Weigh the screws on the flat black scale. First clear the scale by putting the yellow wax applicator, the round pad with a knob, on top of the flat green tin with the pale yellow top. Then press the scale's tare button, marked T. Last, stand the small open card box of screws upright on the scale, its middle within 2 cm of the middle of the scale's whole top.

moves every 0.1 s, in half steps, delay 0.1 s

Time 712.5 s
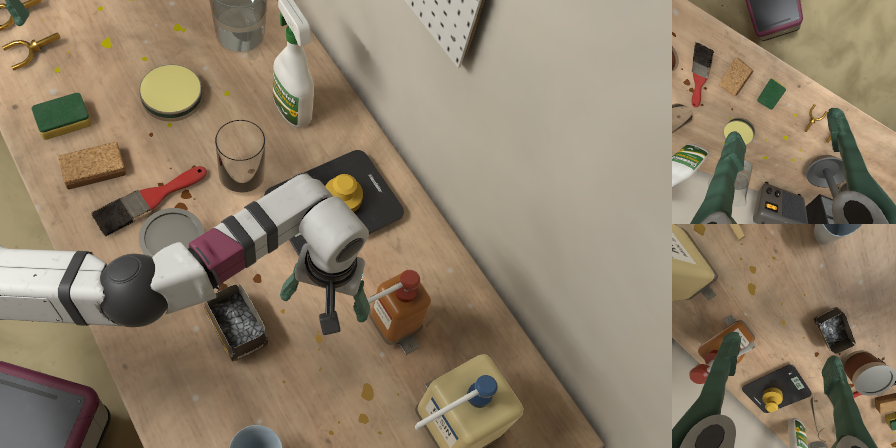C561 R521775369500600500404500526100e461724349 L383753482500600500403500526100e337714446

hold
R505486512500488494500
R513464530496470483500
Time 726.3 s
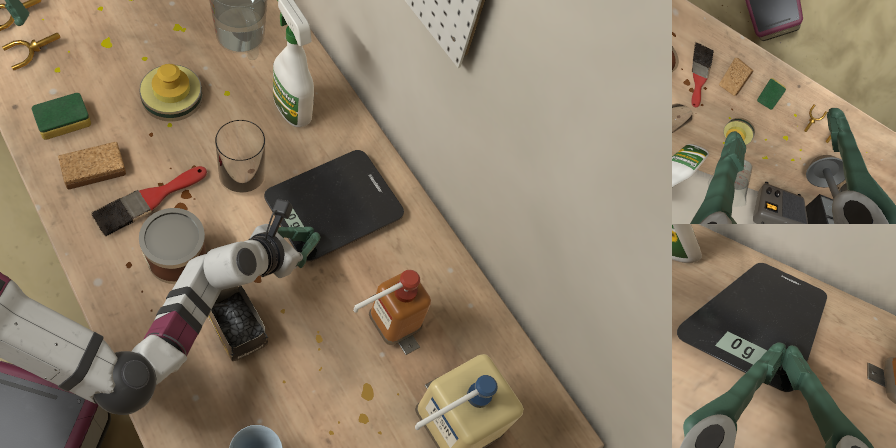C561 R517819419558559556570500428000e451779338 L383753482500600500403500526100e337714446

R500510500
R498512500
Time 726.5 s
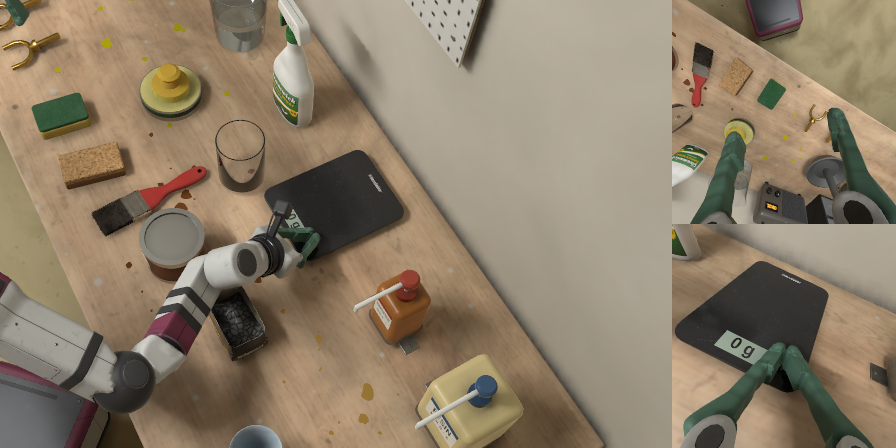C561 R517820419558559556570500428000e450779338 L383753482500600500403500526100e337714446

R500500500
hold
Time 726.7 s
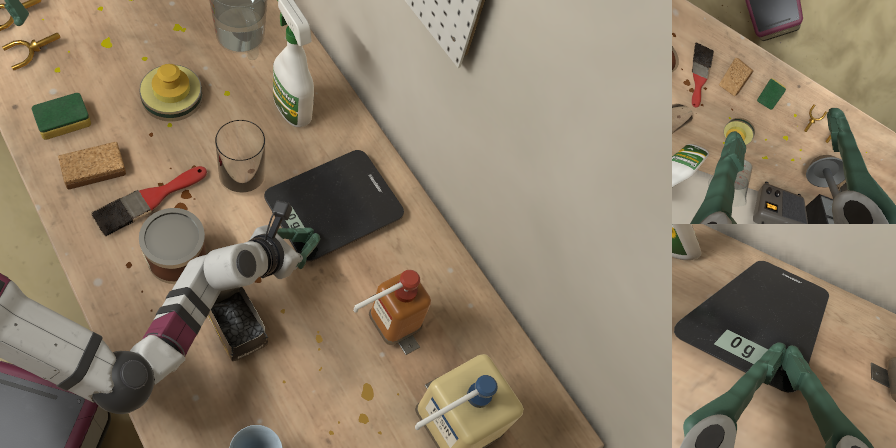C561 R517820419558558557570500428000e450780338 L383753482500600500403500526100e337714446

hold
hold
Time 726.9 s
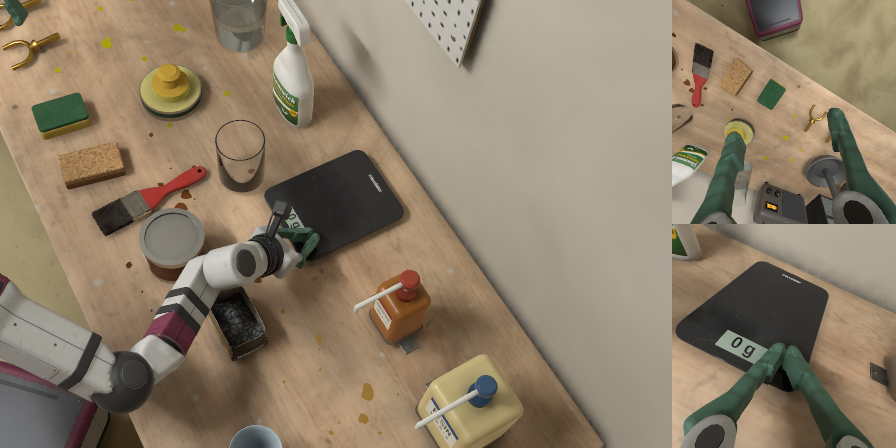C561 R517820419558559556570500428000e450779338 L383753482500600500403500526100e337714446

hold
hold
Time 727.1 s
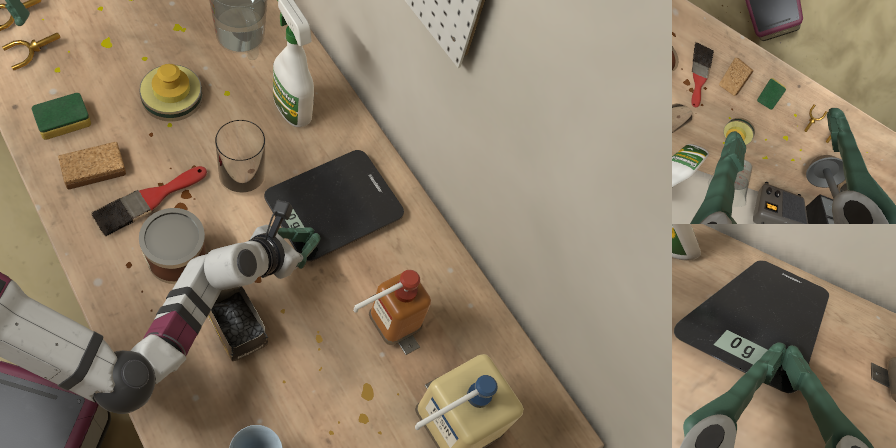C561 R518819419558559556570500428000e450779338 L383753482500600500403500526100e337714446

R499498498500498500507
R496478493500492498500
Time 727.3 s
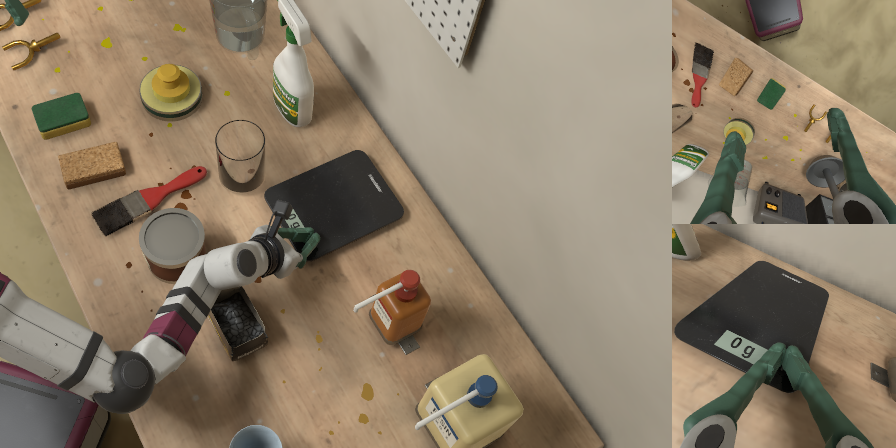C561 R517819419558559556570500428000e450779338 L383753482500600500403500526100e337714446

R489454485499484496530
R481440470491472496500
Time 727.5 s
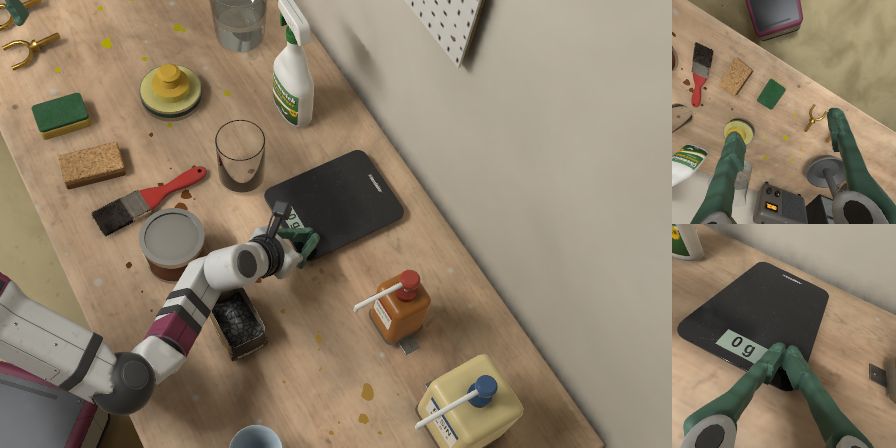C561 R517816418556558559572499431000e452772334 L383753482500600500403500526100e337714446

R473440460480462497540
R466464456465458499540
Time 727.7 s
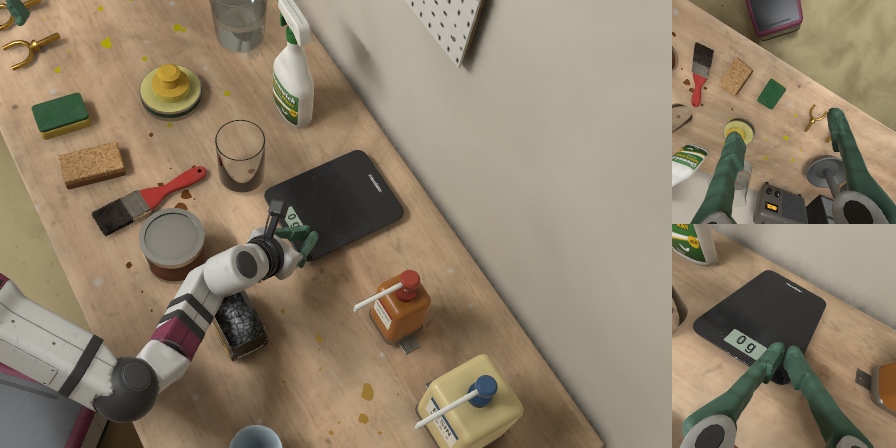C561 R515810414550560562580495440010e456754329 L383753482500600500403500526100e337714446

R465492458457456499540
R470512465468460504540
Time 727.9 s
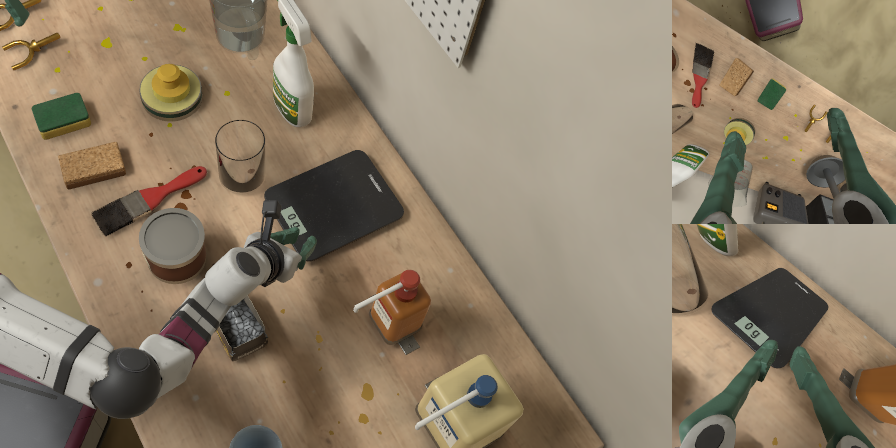C561 R511807409541569560588486455027e459737332 L383753481500600500404500526100e337714446

R476518471485466511534
R480514472501470513539e500476508
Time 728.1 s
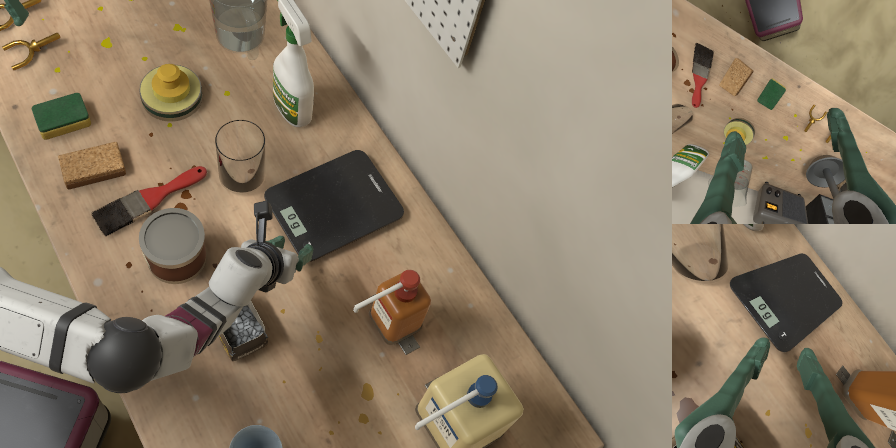C561 R508809406531575558594485469045e459732334 L383753482500600500403500526100e337714446

R477504467526472513500e489524464
R467496459547474512535e474568425
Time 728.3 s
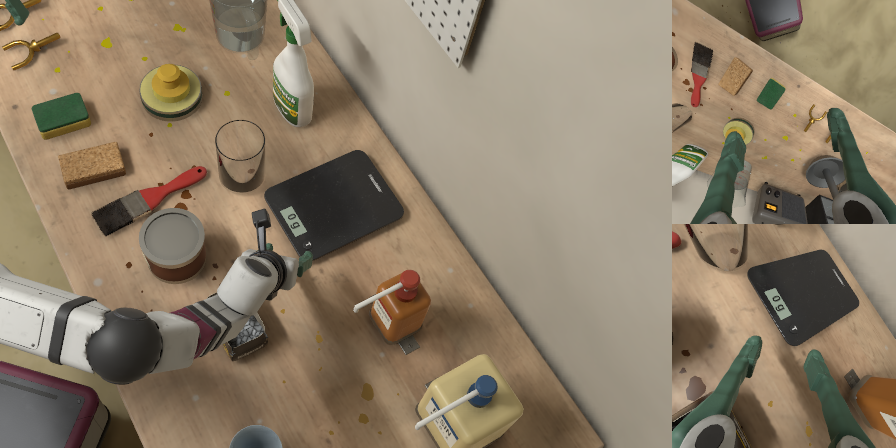C561 R506810403520575563597490480063e458734331 L383753482500600500403500526100e337714446

R459488448544474507500e474542440
R457482444533474500523
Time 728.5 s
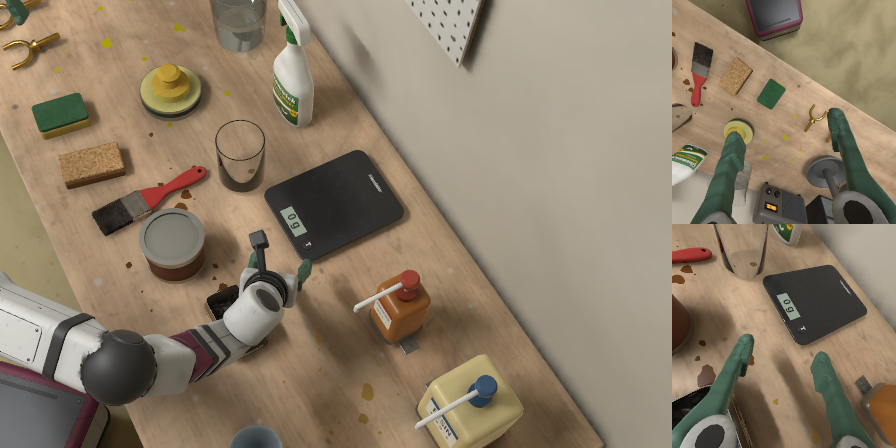C561 R502809398511562577599497488081e455739324 L383753482500600500403500526100e337713446

R458482448503460497500
R455494449464438495500
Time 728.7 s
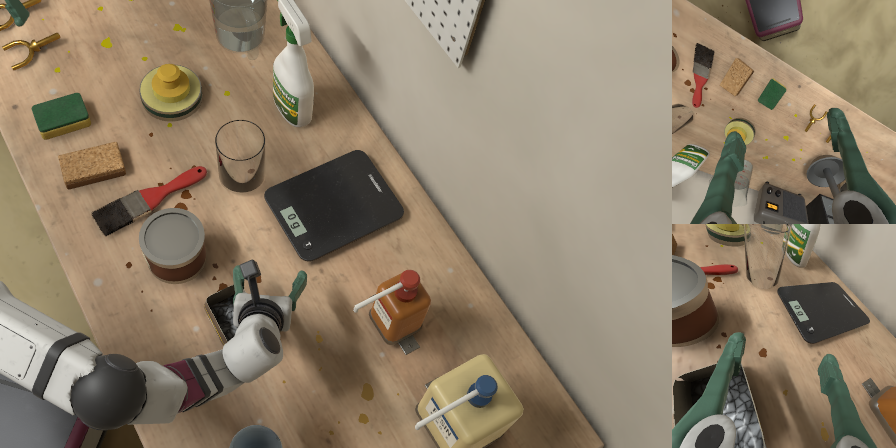C561 R498807392503555584600497499099e454737323 L383753481500600500404500526100e337713446

R458504448453434496500
R464510447473446501500
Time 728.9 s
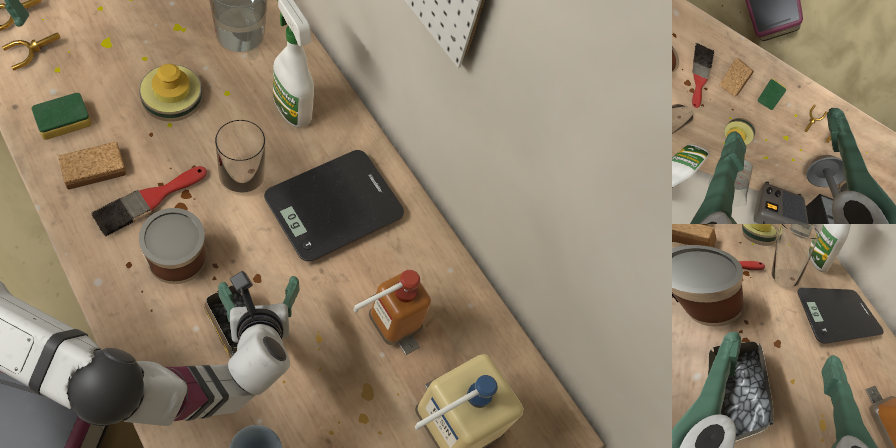C561 R493807386485568572597496524100e456734327 L383753482500600500403500526100e337714446

R470510455491462504500
R478508465499476504500
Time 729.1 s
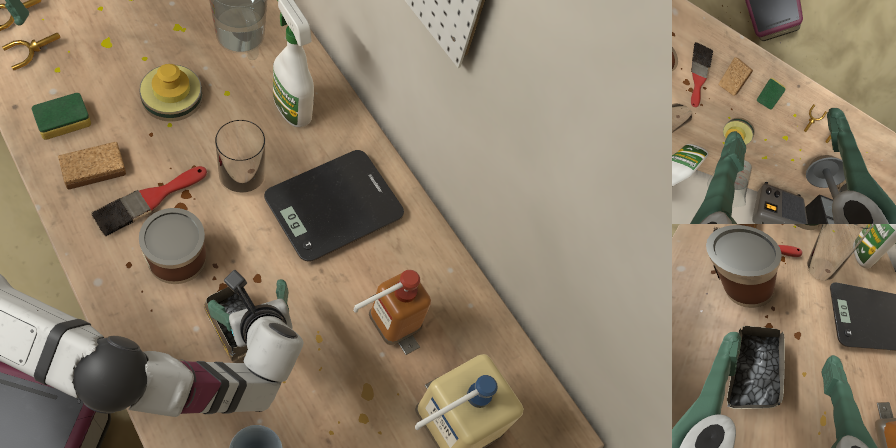C561 R489808382473572563591499541100e455739325 L383753483500600500403500526100e337714446

R485502478501486502500
hold
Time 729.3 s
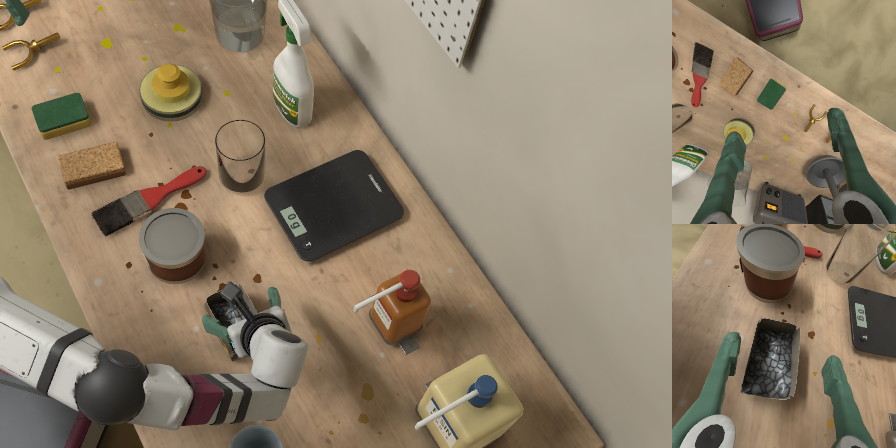C561 R487808378467572562588499547100e455742324 L383753482500600500403500526100e337714446

hold
R500500502
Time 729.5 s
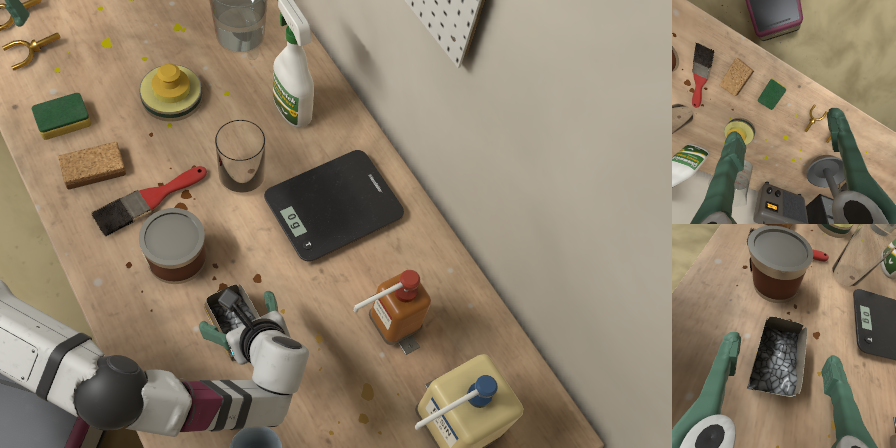C561 R487808377466572561587500549100e455742324 L383753482500600500403500526100e337714446

hold
R500508502
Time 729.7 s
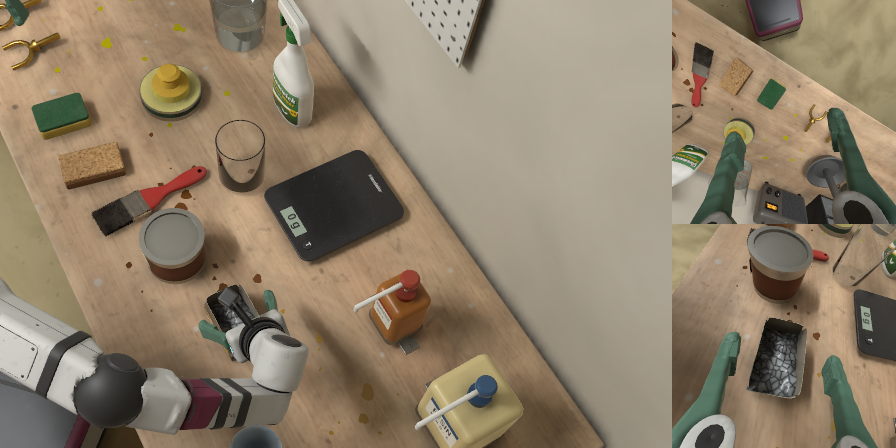C561 R487808378466572561587500549100e455742324 L383753482500600500403500526100e337714446

R496524507
R493538511500498500500
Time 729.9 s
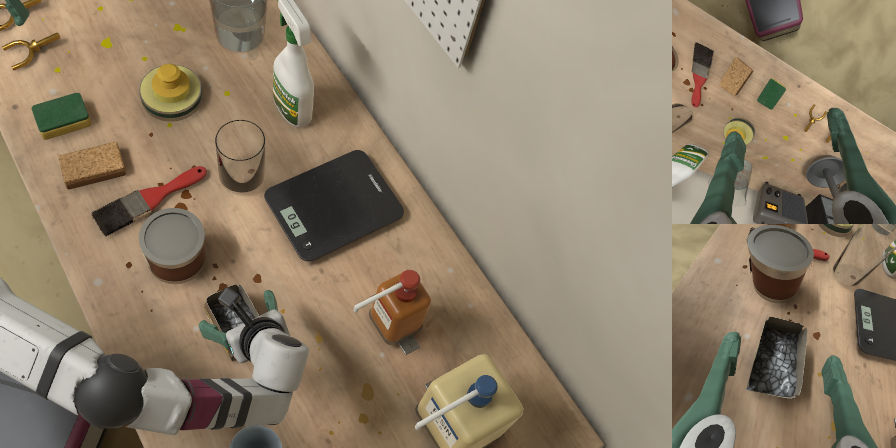C561 R487810378466572561587500549100e454745323 L383753482500600500403500526100e337714446

R492546515
R495544513
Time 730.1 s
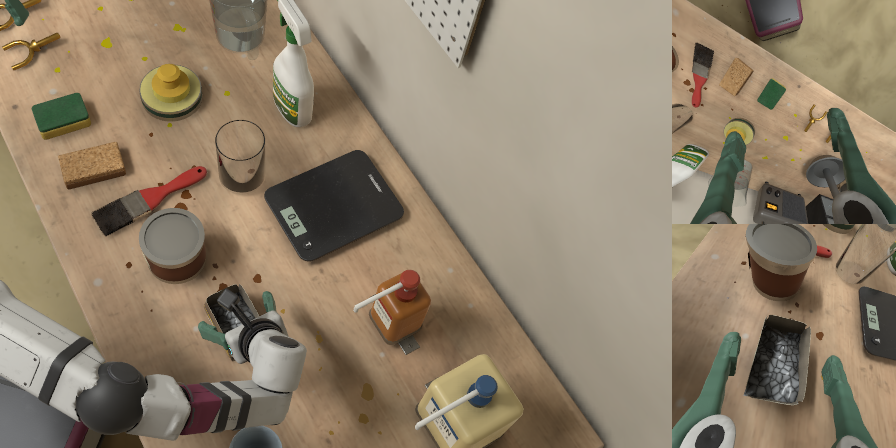C561 R486814379465571561587500549100e454753324 L383753482500600500403500526100e337714446

R496534509
R497520505
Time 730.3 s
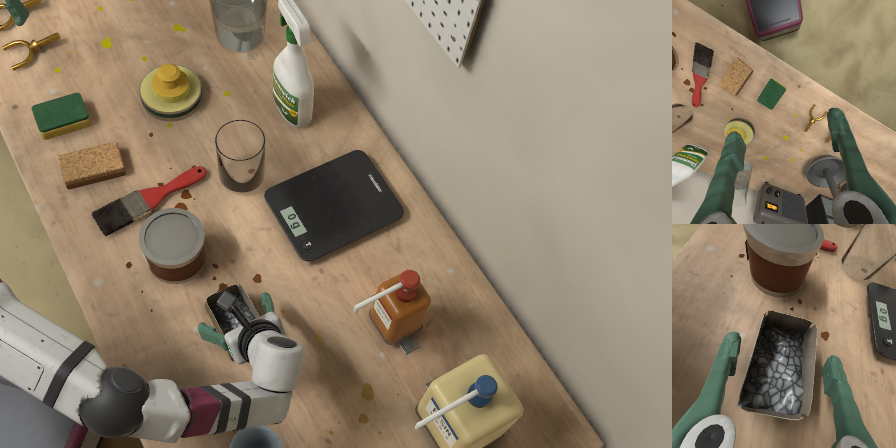C561 R485819381465571561587500549100e453757325 L383753482500600500403500526100e337714446

hold
hold
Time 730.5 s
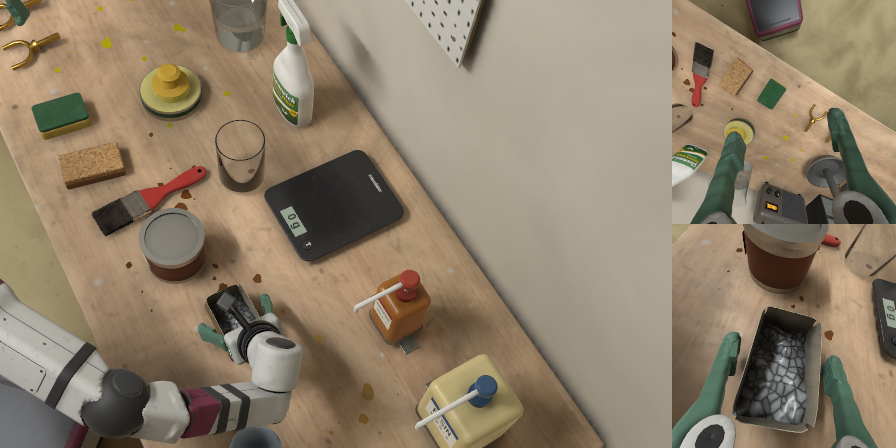C561 R485821381465572561587500549100e453758325 L383753482500600500403500526100e337714446

R500500500498500500460
R500500500500500500460
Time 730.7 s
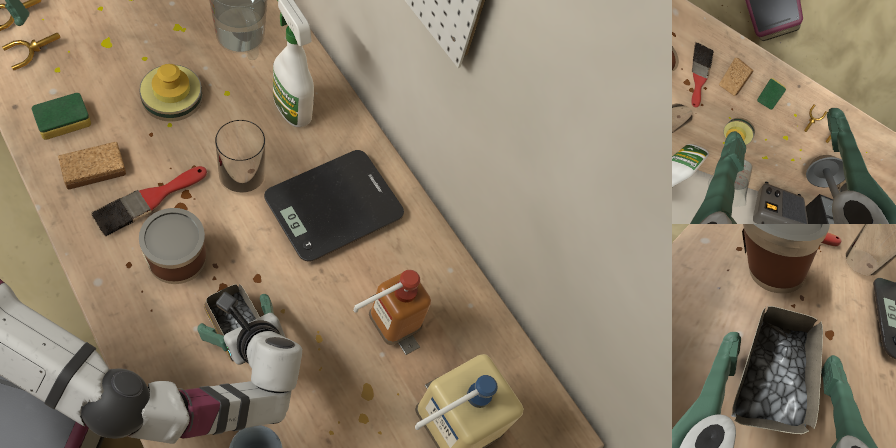C561 R485821381466572561587500549100e453758325 L383753482500600500403500526100e337714446

R500500500500500500460
hold
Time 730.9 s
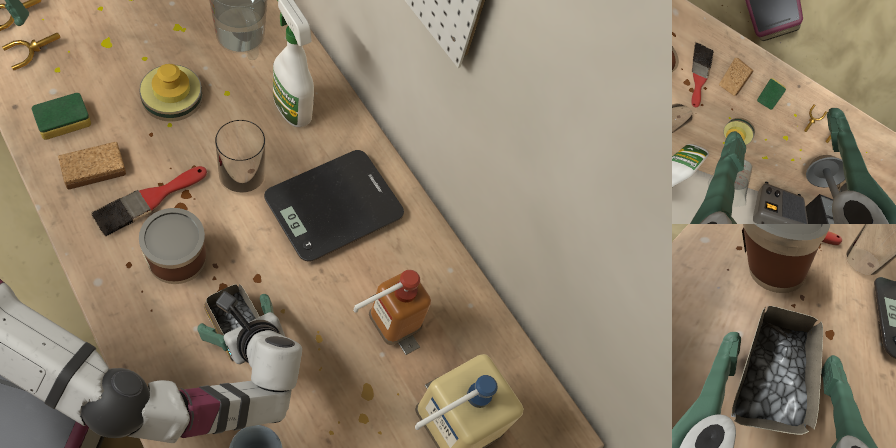C561 R485821381466572561587500549099e453758325 L383753482500600500403500526100e337714446

R498498500500500500460
R498498500500500500460
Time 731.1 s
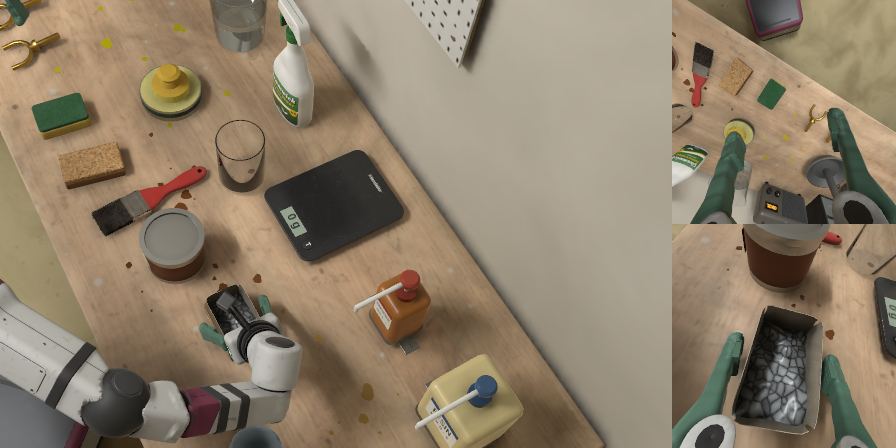C561 R485821381466572560587500549085e453758325 L383753482500600500403500526100e337714446

R500500500500500500460
R502500500500500500460
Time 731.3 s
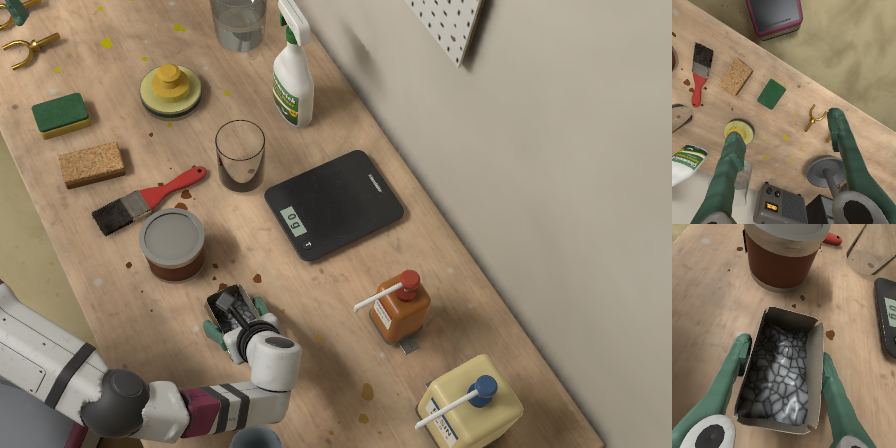C561 R485821381466572560587500549073e453758325 L383753482500600500403500526100e337714446

R500500500500500500490
R500500500500500500490
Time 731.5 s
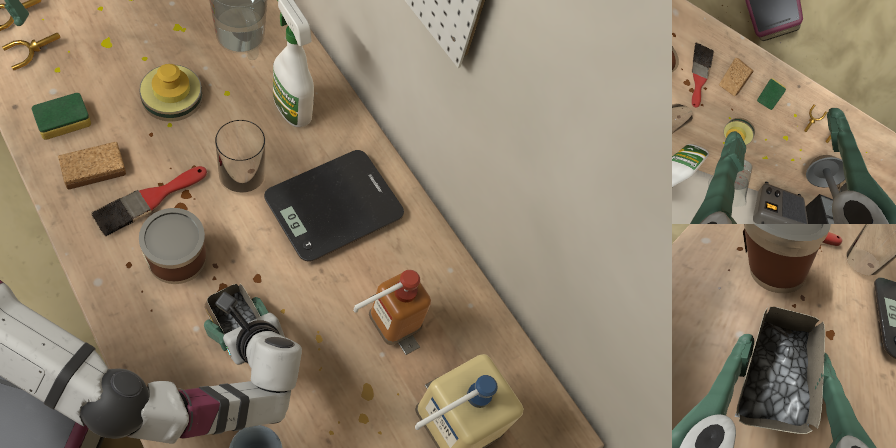C561 R485821381466572560587500549072e453758325 L383753482500600500403500526100e337714446

R500500500500500500490
hold
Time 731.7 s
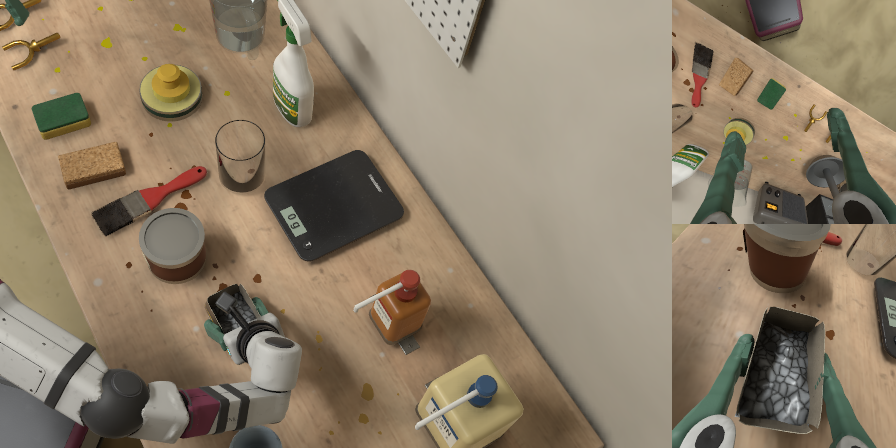C561 R485821381465572560587500549072e453758325 L383753482500600500403500526100e337714446

hold
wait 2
R504476507500506498500
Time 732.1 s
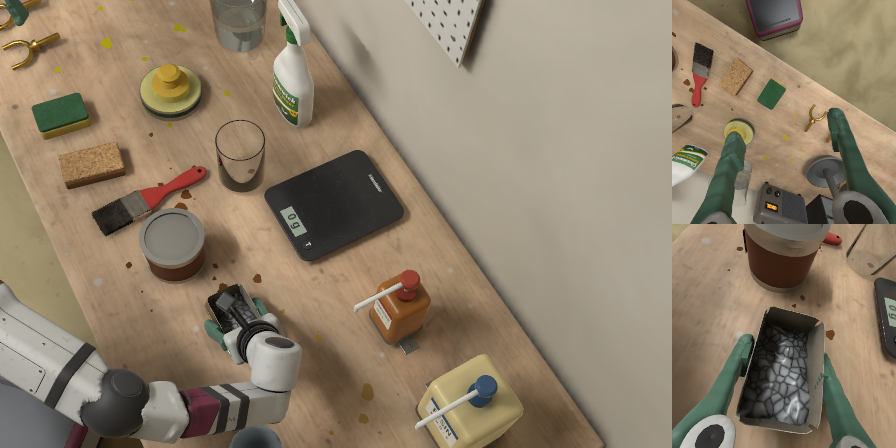C561 R485821381466572560587500549071e453758325 L383753482500600500403500526100e337714446

R513452516500514498500
R522438535500528500500
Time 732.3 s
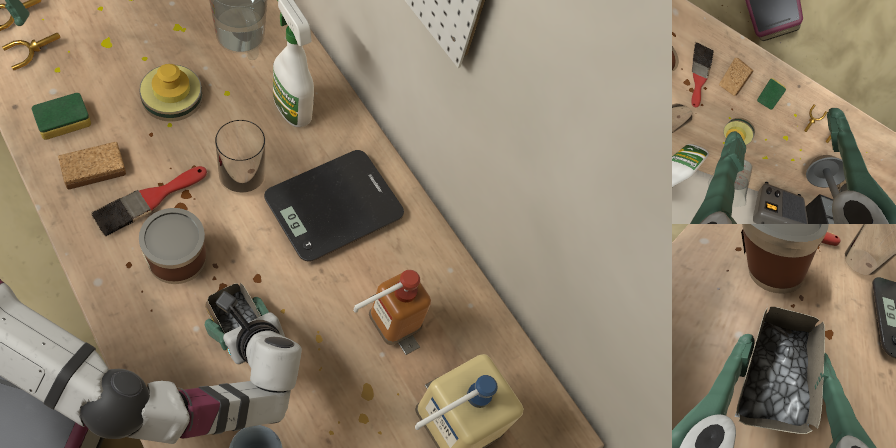C561 R486818382468572562589499546071e454751324 L384753482500600500403500526100e337714446

R532440552502540500500
R540464562500546500500
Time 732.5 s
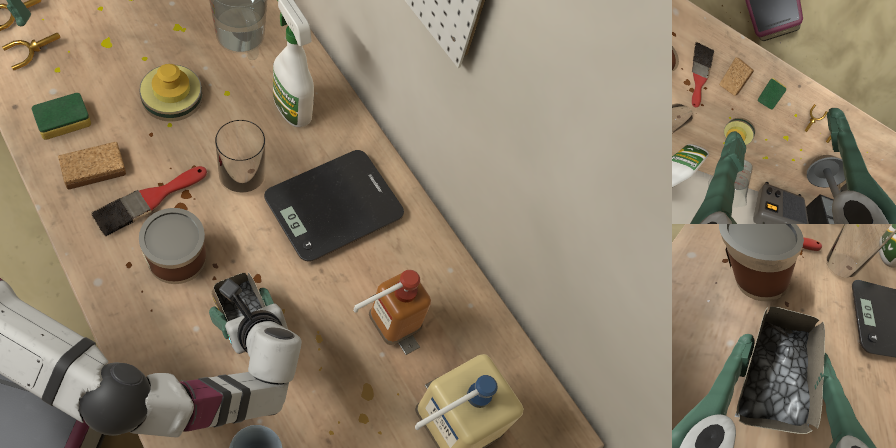C561 R489811386476572565594500535071e456740325 L384753482500600500403500526100e337714446

R547488568500550500500
R552496571500552500500
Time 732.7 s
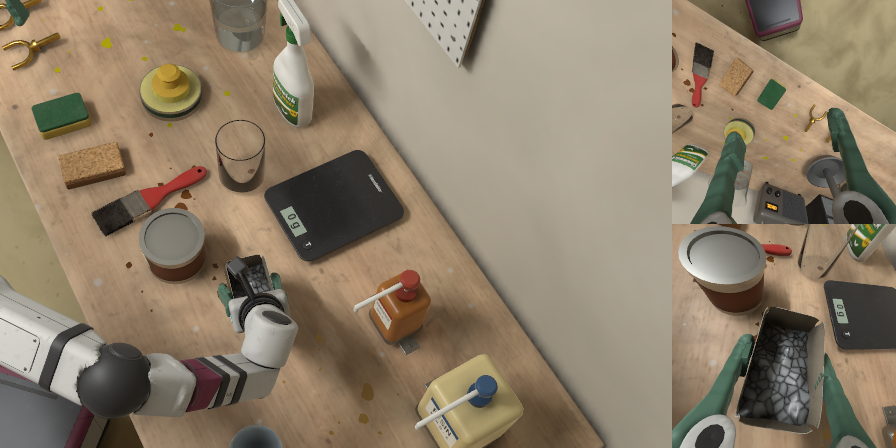C561 R493809394488572568598500518071e457738328 L383753482500600500403500526100e337714446

R554496570500552500500
R554494570502552500500
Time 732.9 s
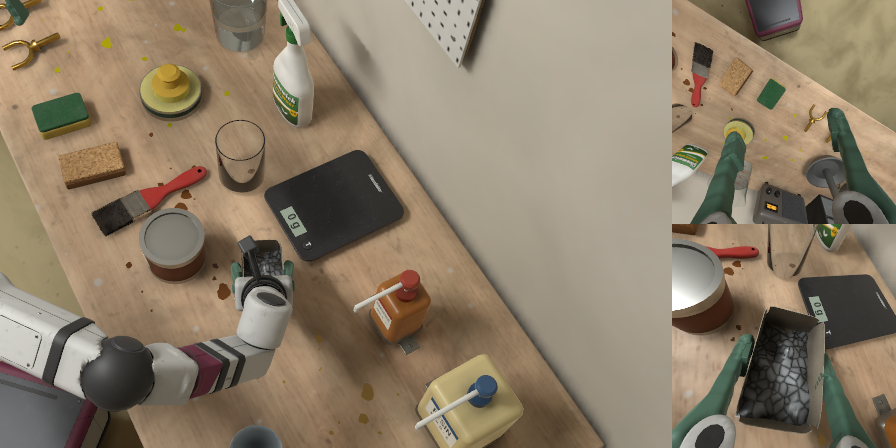C561 R499809401501573568600500498071e457742329 L383753482500600500403500526100e337714446

R553492569502552499500
R549492568502550499500
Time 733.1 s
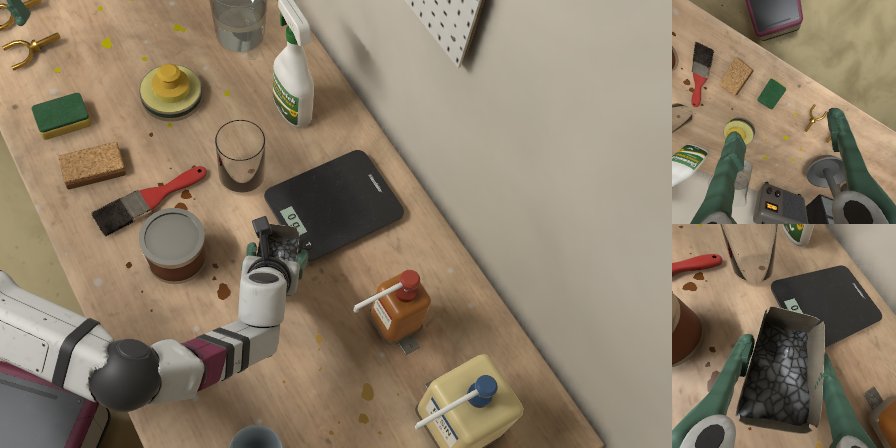C561 R505809409514573567598501479071e458748332 L384753482500600500403500526100e337714446

R549492568500548498500
R549494568500550500500
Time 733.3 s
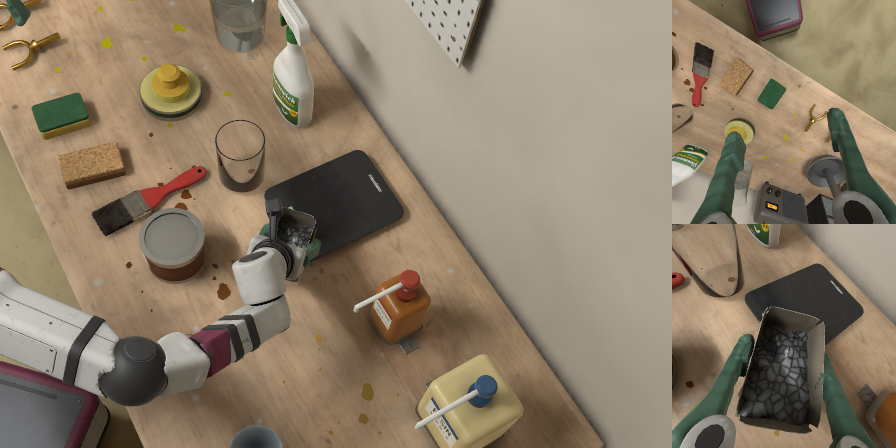C561 R510808416527572564592500461071e460754338 L384753482500600500403500526100e337714446

R551492567500552500500
R553490567500554498500
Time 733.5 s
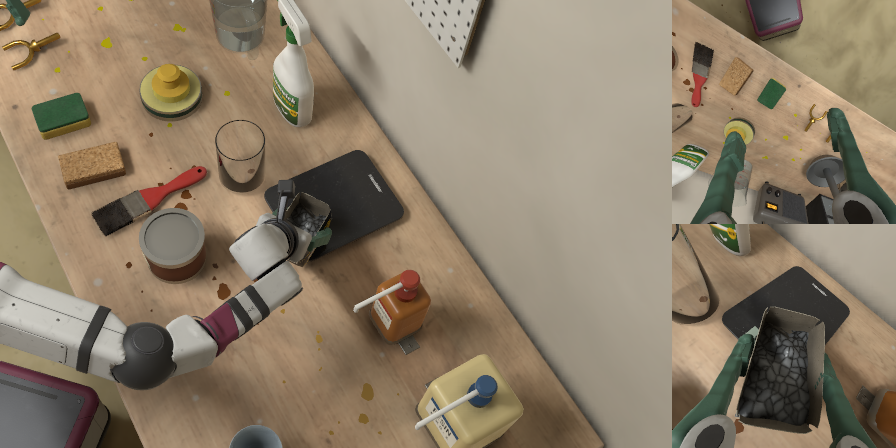C561 R516809423538572557583500444071e461758346 L384753482500600500403500526100e337714446

R552490565500554498500
R545498559500548498500
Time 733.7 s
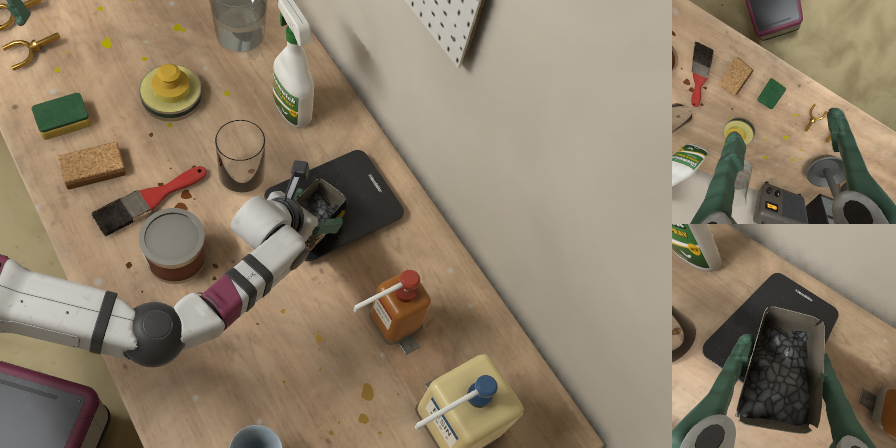C561 R522808431549572549570500429071e462763357 L384753482500600500403500526100e337714446

R535508550500538498500
R522516535500526498500
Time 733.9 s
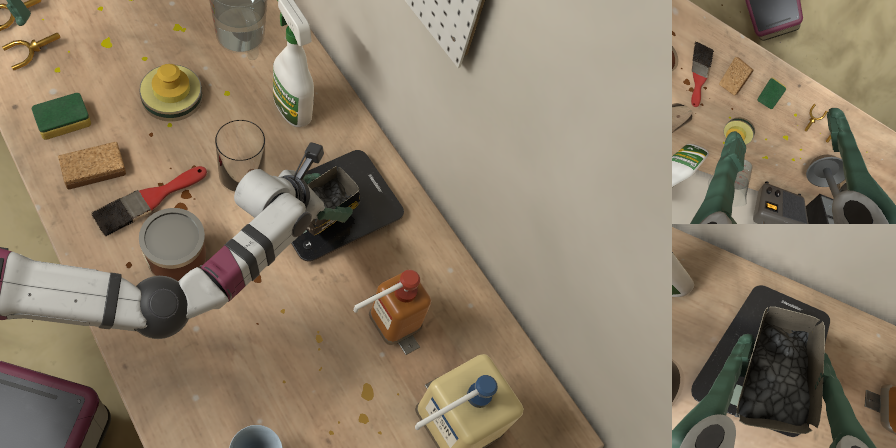C561 R527810437556573540558500418071e461766368 L384753482500600500403500526100e337714446

R510518519500516498500
R502510507
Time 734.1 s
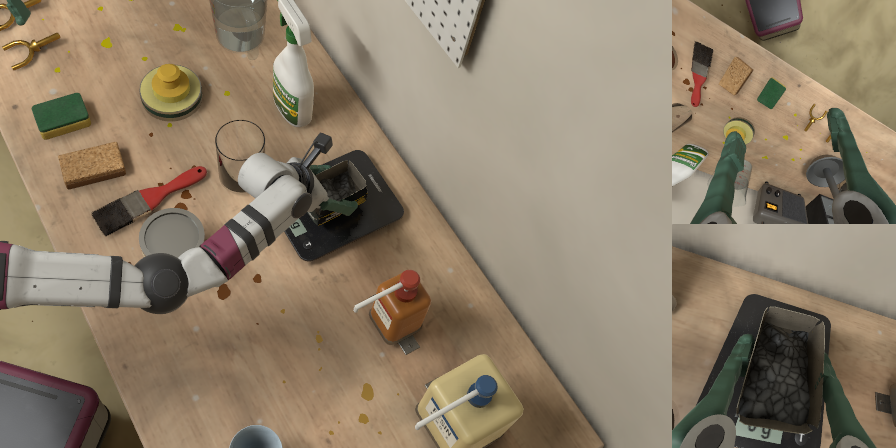C561 R529812440559572535551500414071e460767373 L384753482500600500403500526100e337714446

hold
R496494499
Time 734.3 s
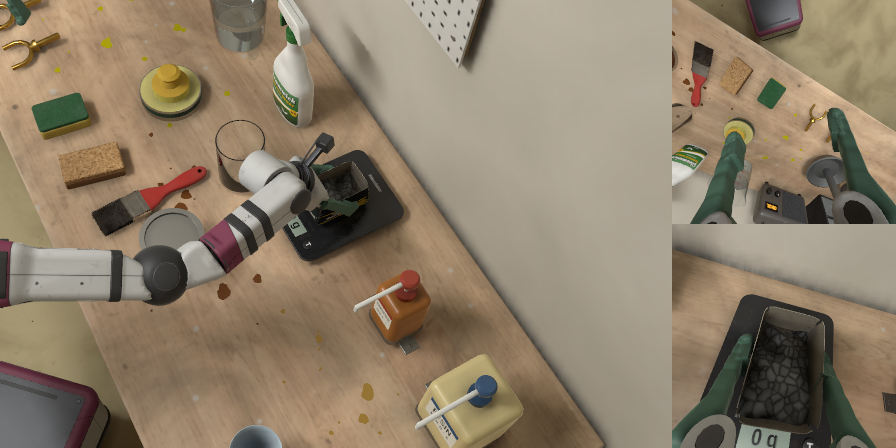C561 R530814441560572534549500413071e460768374 L384753482500600500403500526100e337714446

hold
hold
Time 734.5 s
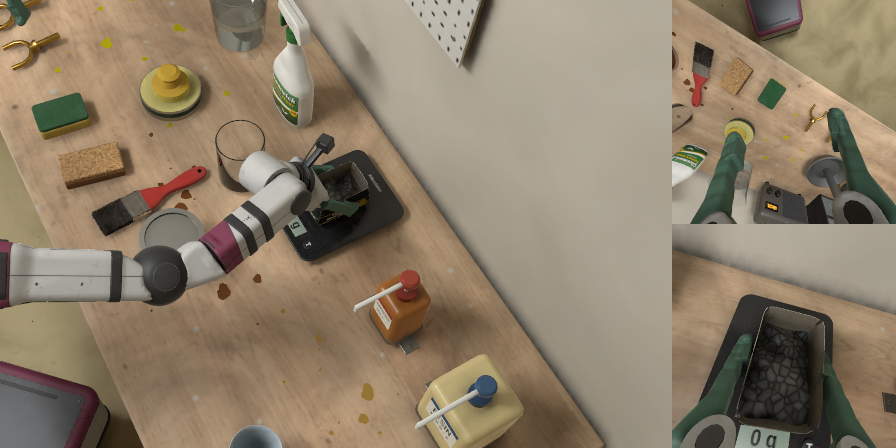C561 R530813441560572534549500413071e460768374 L384753482500600500403500526100e337714446

hold
hold
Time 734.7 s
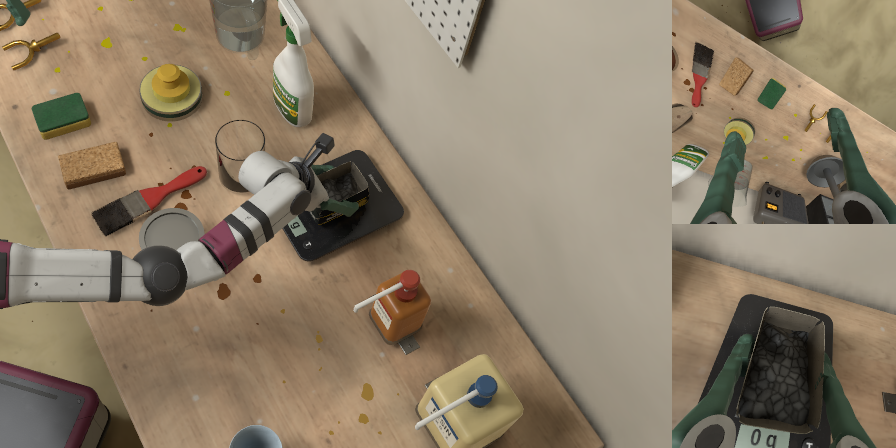C561 R530814441560572534549500413071e460768374 L384753482500600500403500526100e337714446

R496492501
hold
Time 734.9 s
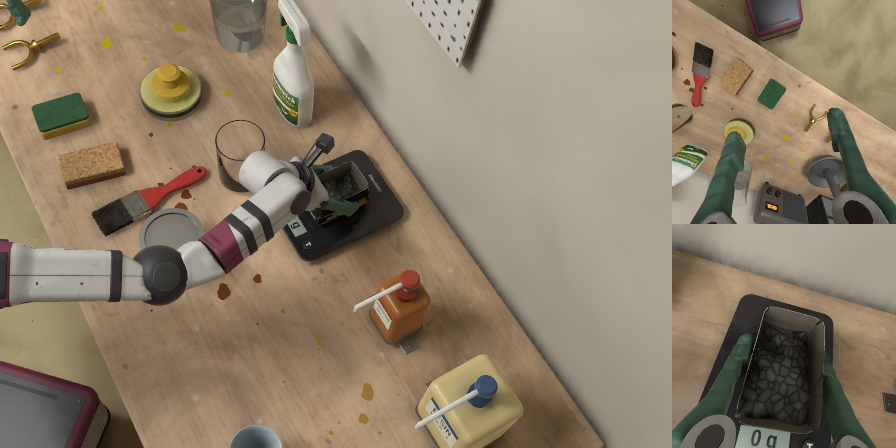C561 R530813441560572534549500413071e460768374 L384753482500600500403500526100e337714446

R496492499
hold
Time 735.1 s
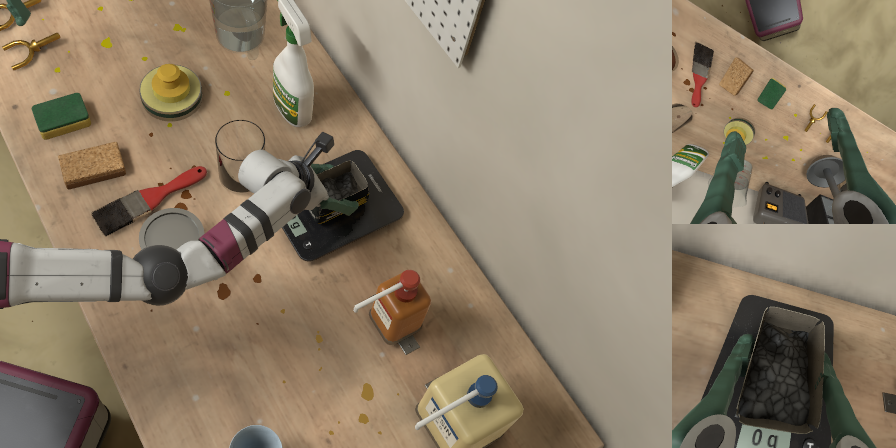C561 R529813441560572534549500413071e460768374 L384753482500600500403500526100e337714446

hold
R497504497
R497512497
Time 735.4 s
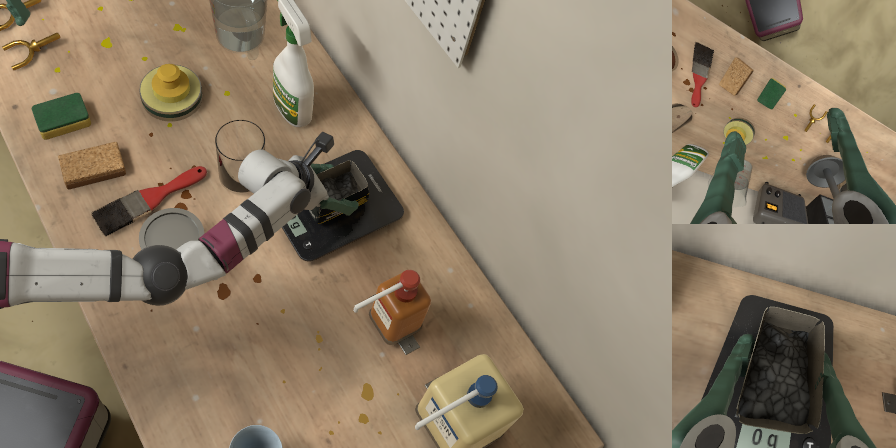C561 R529813441560572534549500413071e460768374 L384753482500600500403500526100e337714446

R498512500
R498506500
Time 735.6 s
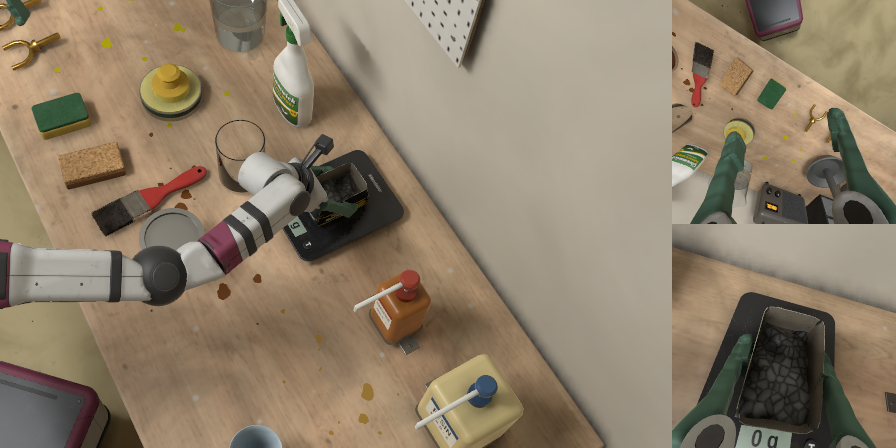C561 R529816441560572534549500413071e459769375 L384753482500600500403500526100e337714446

R496502499
hold
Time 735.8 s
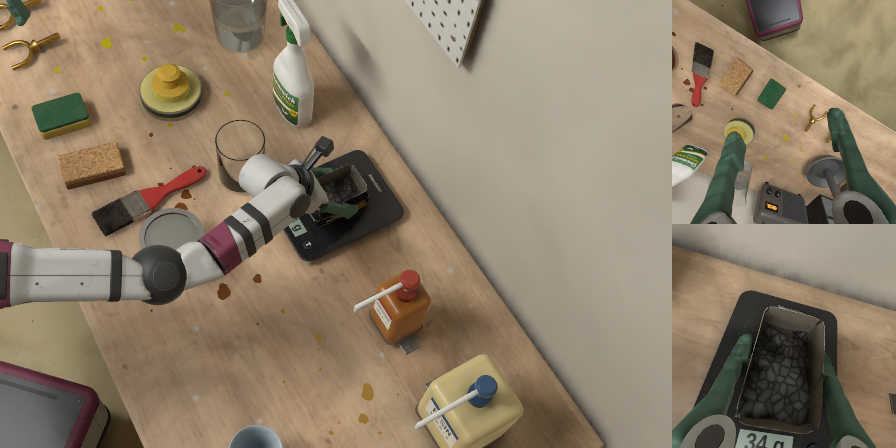C561 R530816441560572534549500413071e459769375 L384753482500600500403500526100e337714446

hold
hold
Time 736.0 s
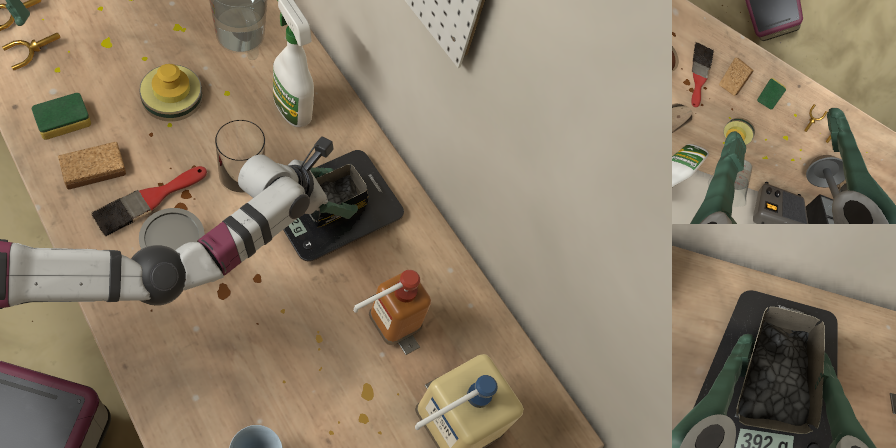C561 R529816441561572534549500413071e459769375 L383753482500600500403500526100e337714446

R500496500500500500500
hold
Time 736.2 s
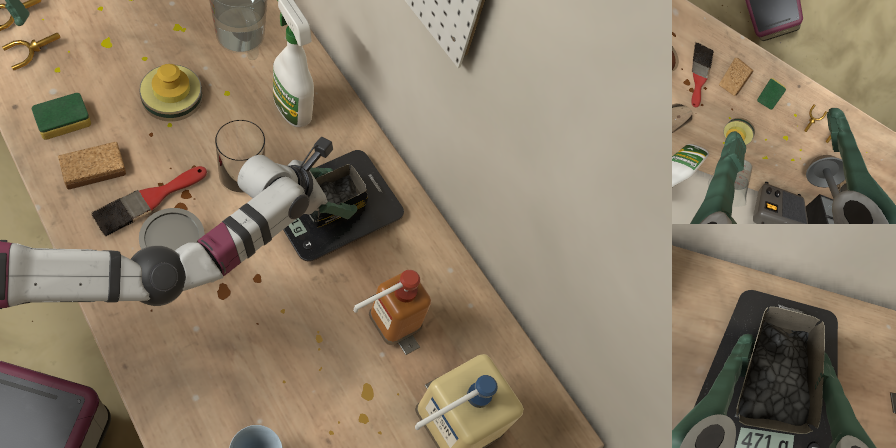C561 R529816441560572535549501413071e459769375 L383753482500600500403500526100e337714446

hold
R498496500
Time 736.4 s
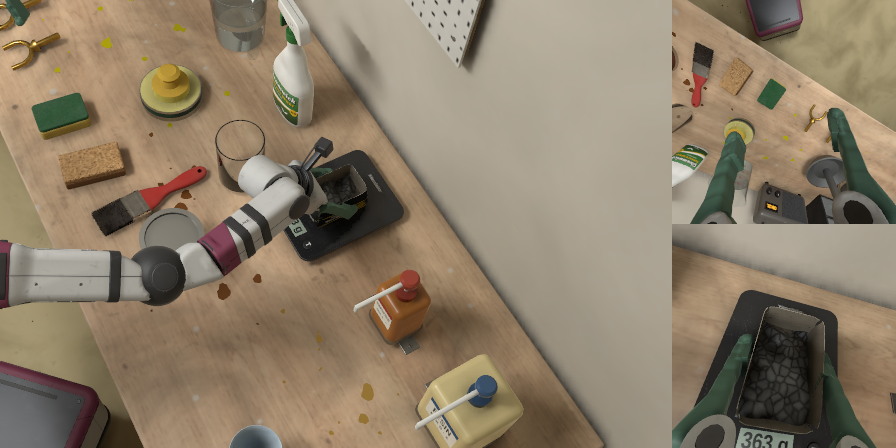C561 R529816441560572535549501413071e459769375 L383753482500600500403500526100e337714446

hold
hold
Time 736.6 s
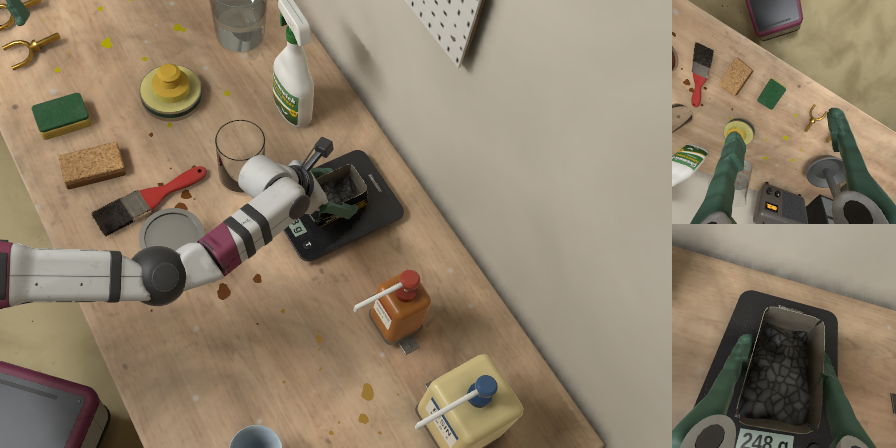C561 R529816441560572535549501413071e459769375 L383753482500600500403500526100e337714446

hold
hold
